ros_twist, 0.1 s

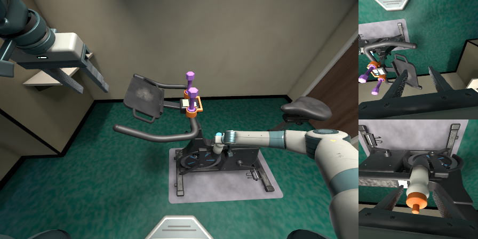R 654 -293 699, 46 -5 -89, 9 100 -1, 95. L 481 272 1277, 42 3 -91, -8 100 -1, 69. Base. Head 0 47. Camera 135 0 1507, 68 0 -73, 0 -100 0

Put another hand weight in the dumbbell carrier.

right_twist: {linear: {x: -0.005, y: 0.002, z: 0.001}, angular: {x: 0.00, y: 0.00, z: 0.00}}
right_gripper: {position: 0.095}
left_twist: {linear: {x: 0.000, y: 0.000, z: 0.000}, angular: {x: 0.00, y: 0.00, z: 0.00}}
left_gripper: {position: 0.069}
cmd_vel: {linear: {x: 0.000, y: 0.000}, angular: {z: 0.00}}
head: {pan: 0.00, tilt: 0.00}
